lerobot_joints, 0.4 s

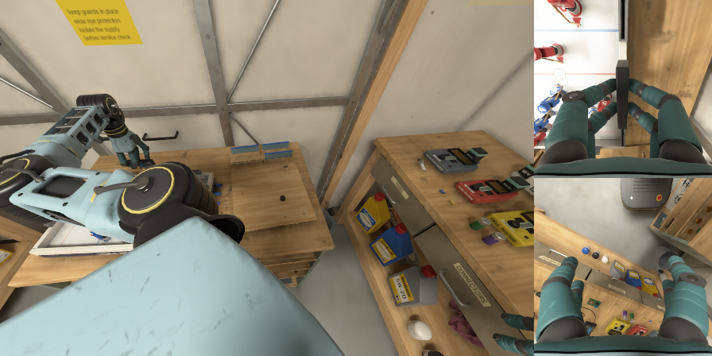R joints -18 134 35 127 -50 73 142, 357 -203 289, 0 0 -100, 0 100 0, 112, tips 19 -66 131, 19 66 131, -19 66 131, -19 -66 131. L joints 101 138 -96 74 -98 89 -8, -1 724 128, -1 0 -100, 56 83 0, 7, tips 19 11 130, 19 -12 130, -19 -12 130, -19 11 130. Torso joints 766. Base. Head 53 50. Camera 97 62 602, 38 52 -77, 80 -60 0
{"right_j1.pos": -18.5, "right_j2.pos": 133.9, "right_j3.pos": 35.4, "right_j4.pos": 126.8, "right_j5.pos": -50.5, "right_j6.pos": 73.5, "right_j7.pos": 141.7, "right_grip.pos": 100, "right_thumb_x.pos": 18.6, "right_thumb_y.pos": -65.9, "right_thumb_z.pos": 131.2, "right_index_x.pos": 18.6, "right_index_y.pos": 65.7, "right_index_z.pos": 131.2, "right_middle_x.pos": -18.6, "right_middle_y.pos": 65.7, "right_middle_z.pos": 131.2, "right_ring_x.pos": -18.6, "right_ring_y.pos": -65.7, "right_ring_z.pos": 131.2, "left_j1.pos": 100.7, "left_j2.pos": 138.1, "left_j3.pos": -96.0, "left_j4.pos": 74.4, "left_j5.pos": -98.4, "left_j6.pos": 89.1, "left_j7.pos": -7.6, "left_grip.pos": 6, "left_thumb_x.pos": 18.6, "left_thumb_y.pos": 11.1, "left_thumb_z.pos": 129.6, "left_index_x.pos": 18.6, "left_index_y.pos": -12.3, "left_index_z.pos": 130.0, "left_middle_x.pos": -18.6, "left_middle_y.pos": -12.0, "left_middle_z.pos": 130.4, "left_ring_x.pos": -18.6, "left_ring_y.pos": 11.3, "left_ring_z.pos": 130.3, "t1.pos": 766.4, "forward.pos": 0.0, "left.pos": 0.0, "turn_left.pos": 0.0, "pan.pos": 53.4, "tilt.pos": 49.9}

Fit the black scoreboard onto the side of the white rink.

{"right_j1.pos": -18.7, "right_j2.pos": 134.4, "right_j3.pos": 35.8, "right_j4.pos": 126.7, "right_j5.pos": -50.3, "right_j6.pos": 73.3, "right_j7.pos": 142.0, "right_grip.pos": 100, "right_thumb_x.pos": 18.6, "right_thumb_y.pos": -65.8, "right_thumb_z.pos": 131.2, "right_index_x.pos": 18.6, "right_index_y.pos": 65.7, "right_index_z.pos": 131.2, "right_middle_x.pos": -18.6, "right_middle_y.pos": 65.7, "right_middle_z.pos": 131.2, "right_ring_x.pos": -18.6, "right_ring_y.pos": -65.7, "right_ring_z.pos": 131.2, "left_j1.pos": 103.0, "left_j2.pos": 137.7, "left_j3.pos": -97.5, "left_j4.pos": 73.1, "left_j5.pos": -99.9, "left_j6.pos": 88.6, "left_j7.pos": -8.1, "left_grip.pos": 0, "left_thumb_x.pos": 18.6, "left_thumb_y.pos": -10.9, "left_thumb_z.pos": 116.6, "left_index_x.pos": 18.6, "left_index_y.pos": 21.7, "left_index_z.pos": 107.0, "left_middle_x.pos": -18.6, "left_middle_y.pos": 23.5, "left_middle_z.pos": 105.8, "left_ring_x.pos": -18.6, "left_ring_y.pos": -23.7, "left_ring_z.pos": 106.8, "t1.pos": 766.8, "forward.pos": 0.0, "left.pos": -0.1, "turn_left.pos": 0.0, "pan.pos": 53.2, "tilt.pos": 50.0}
